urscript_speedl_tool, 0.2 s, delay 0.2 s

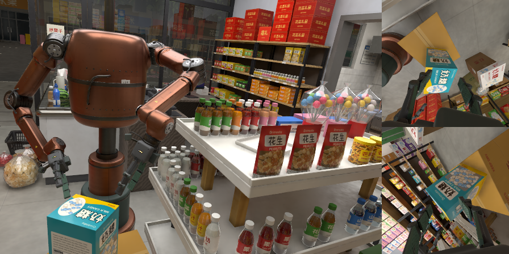R -478 641 967, 50 37 -78, 10 87 48, 80. L -176 510 821, -38 91 -19, -26 -31 -92, 80. Camera 1585, 3 30 95, 99 -12 0

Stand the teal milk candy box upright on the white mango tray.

speedl(in_tool([0.014, 0.002, 0.000, -0.01, 0.01, 0.10]), a=5) # right
rq_move(108) # right
speedl(in_tool([0.047, -0.030, -0.003, 0.06, 0.05, -0.15]), a=5) # left
rq_move(107) # left
